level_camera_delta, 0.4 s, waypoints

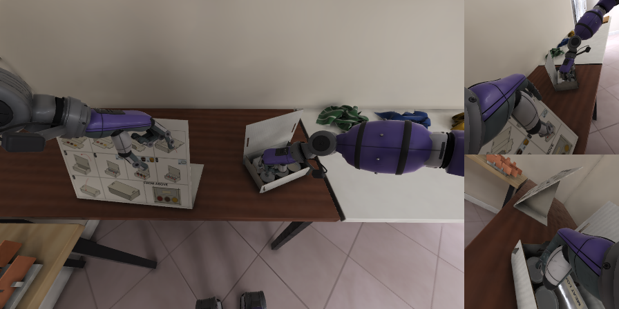R 128 484 316, -10 99 4, -95 -11 29, 0, tips 21 44 80, 18 43 123, 6 43 75, -10 40 67. L -174 275 232, 20 98 -4, -65 11 -76, 38, tips 15 -10 124, 15 -83 125, 6 -43 74, -10 -40 66. Base. Head -5 50. Camera 1331, 0 76 65, 100 0 0

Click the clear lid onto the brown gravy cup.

R506485498499500498500t500500501i498509503m500500500r500500500 L501500502500500500500t500500500i500500500m500500500r500500499 B500500500
